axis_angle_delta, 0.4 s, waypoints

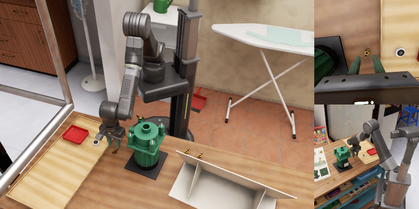R 426 410 62, 0 1 -100, 71 -71 0, 34. Base. Camera 552 1203 1037, -29 -68 -67, -92 38 2

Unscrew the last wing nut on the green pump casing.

position: -1.8 0.1 16.3; rotation: -0.67 0.68 -0.28 0.1; gripper: 0.0
base: 0.0 0.0 0.0
